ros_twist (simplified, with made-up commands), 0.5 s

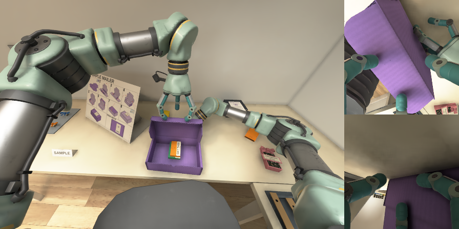R 492 -82 37, -16 75 -65, -98 -2 22, 49, tips 0 -32 147, 28 16 146, -28 16 146. L 434 -68 242, -9 2 -100, 97 -22 -9, 73, tips 0 45 147, 38 -22 147, -39 -22 147. Base. Head -7 40. Camera 111 -12 515, 76 -9 -65, -12 -99 0

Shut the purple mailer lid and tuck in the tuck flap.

right_twist: {linear: {x: 0.000, y: 0.000, z: 0.000}, angular: {x: 0.00, y: 0.00, z: 0.00}}
right_gripper: {position: 0.049}
right_thumb: {thumb_x: 0.000, thumb_y: 0.000, thumb_z: 0.000}
right_index: {index_x: 0.000, index_y: -0.001, index_z: 0.002}
right_middle: {middle_x: 0.000, middle_y: 0.000, middle_z: 0.000}
left_twist: {linear: {x: -0.101, y: 0.024, z: -0.064}, angular: {x: -0.05, y: -0.26, z: 0.00}}
left_gripper: {position: 0.074}
left_thumb: {thumb_x: 0.000, thumb_y: 0.000, thumb_z: 0.000}
left_index: {index_x: 0.000, index_y: 0.000, index_z: 0.000}
left_middle: {middle_x: 0.000, middle_y: 0.000, middle_z: 0.000}
cmd_vel: {linear: {x: 0.000, y: 0.000}, angular: {z: 0.000}}
head: {pan: 0.00, tilt: 0.00}
